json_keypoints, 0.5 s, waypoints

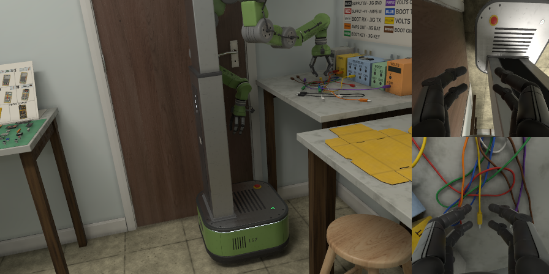R 498 45 890, 0 -1 -100, -94 35 0, 30, tips 18 -23 146, 18 23 147, -18 23 147, -18 -23 147. L 56 193 600, -25 0 -97, 0 -100 0, 50, tips 18 33 146, 18 -33 146, -18 -33 146, -18 33 146. Base. Camera -407 -1714 1305, 14 93 -35, 98 -19 -10
{"right": {"points": [498.8, 46.0, 1009.9, 521.8, 36.1, 890.0, 475.1, 53.4, 889.9], "thumb": [18.3, -23.0, 146.4], "index": [18.4, 22.8, 146.5], "middle": [-18.4, 22.8, 147.0], "ring": [-18.4, -23.1, 146.6]}, "left": {"points": [85.8, 192.9, 715.8, 56.0, 157.8, 599.6, 56.0, 227.8, 599.5], "thumb": [18.4, 33.1, 146.4], "index": [18.4, -32.9, 146.4], "middle": [-18.4, -32.9, 146.4], "ring": [-18.4, 32.9, 146.4]}, "base": [0.0, 0.0, 0.000]}

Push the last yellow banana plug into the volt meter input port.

{"right": {"points": [500.6, 47.7, 1004.7, 522.9, 39.8, 884.8, 479.4, 56.0, 884.7], "thumb": [18.3, -21.0, 146.4], "index": [18.4, 19.8, 146.5], "middle": [-18.4, 18.8, 147.0], "ring": [-18.4, -20.1, 146.6]}, "left": {"points": [85.8, 192.1, 716.0, 56.1, 156.9, 599.7, 56.0, 227.3, 599.8], "thumb": [18.4, 32.9, 146.3], "index": [18.4, -32.6, 147.0], "middle": [-18.4, -32.6, 147.0], "ring": [-18.4, 32.6, 147.0]}, "base": [0.2, 0.0, 0.001]}
